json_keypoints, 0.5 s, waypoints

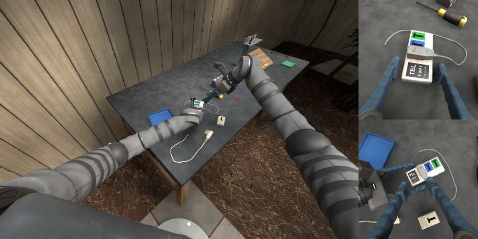R 712 5 148, 20 51 -84, 93 -37 0, 38. L 715 60 23, 80 -5 -60, -6 -100 0, 77. Camera 97 18 625, 66 16 -74, 23 -97 0
{"right": {"points": [688.0, -55.7, 248.9, 684.9, 15.8, 148.4, 738.5, -5.3, 148.2]}, "left": {"points": [619.4, 65.0, 95.0, 712.5, 11.1, 23.0, 718.0, 108.1, 23.1]}}

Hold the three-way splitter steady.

{"right": {"points": [688.4, -55.0, 247.9, 685.2, 16.4, 147.4, 738.8, -4.7, 147.2]}, "left": {"points": [619.0, 66.0, 94.8, 712.4, 24.7, 22.9, 717.2, 93.6, 22.9]}}
